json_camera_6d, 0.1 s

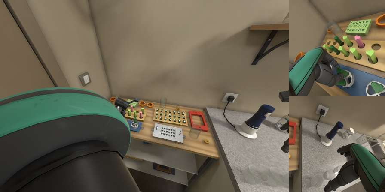R 493 145 334, 1 82 57, 78 -36 52, 96, tips 15 -12 123, 21 106 124, 4 106 125, -13 107 122, -28 104 102. L -164 147 723, 1 82 58, 53 49 -70, 7, tips 15 -29 125, 16 -58 126, 6 -44 67, -10 -42 59, -22 -40 53. Base. Head 51 34. Camera 612, -1 -82 -57
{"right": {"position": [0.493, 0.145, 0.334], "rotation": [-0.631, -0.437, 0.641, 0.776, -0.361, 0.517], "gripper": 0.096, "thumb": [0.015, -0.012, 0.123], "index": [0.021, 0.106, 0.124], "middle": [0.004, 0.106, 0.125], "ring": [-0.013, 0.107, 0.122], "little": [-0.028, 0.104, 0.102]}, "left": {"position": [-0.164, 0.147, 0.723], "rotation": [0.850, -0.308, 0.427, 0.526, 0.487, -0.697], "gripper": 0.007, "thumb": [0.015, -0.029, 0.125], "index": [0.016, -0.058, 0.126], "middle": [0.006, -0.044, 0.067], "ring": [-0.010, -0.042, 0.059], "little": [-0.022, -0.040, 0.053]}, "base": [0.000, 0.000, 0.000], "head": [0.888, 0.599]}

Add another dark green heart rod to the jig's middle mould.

{"right": {"position": [0.493, 0.145, 0.334], "rotation": [-0.631, -0.437, 0.641, 0.776, -0.362, 0.517], "gripper": 0.096, "thumb": [0.015, -0.012, 0.123], "index": [0.021, 0.106, 0.124], "middle": [0.004, 0.106, 0.125], "ring": [-0.013, 0.107, 0.122], "little": [-0.028, 0.104, 0.102]}, "left": {"position": [-0.165, 0.146, 0.721], "rotation": [0.850, -0.308, 0.426, 0.526, 0.487, -0.697], "gripper": 0.007, "thumb": [0.015, -0.028, 0.125], "index": [0.016, -0.058, 0.126], "middle": [0.006, -0.044, 0.066], "ring": [-0.010, -0.041, 0.059], "little": [-0.021, -0.040, 0.053]}, "base": [0.000, 0.000, 0.000], "head": [0.886, 0.600]}
